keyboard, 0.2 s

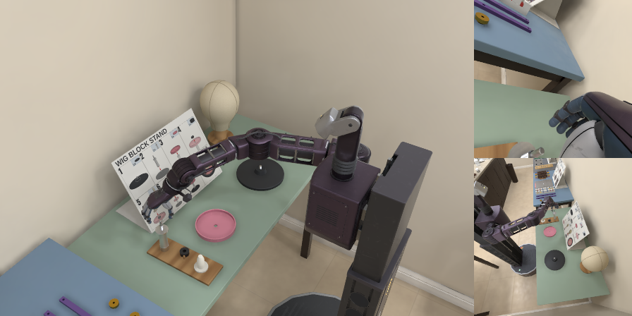R -255 1123 1046, 0 100 0, -97 0 -26, 56, tips 13 5 105, 17 74 105, 3 74 105, -10 74 102, -23 74 92. Base. Camera 1288, 0 64 77, 100 0 0

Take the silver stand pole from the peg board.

> d1 f16 s1
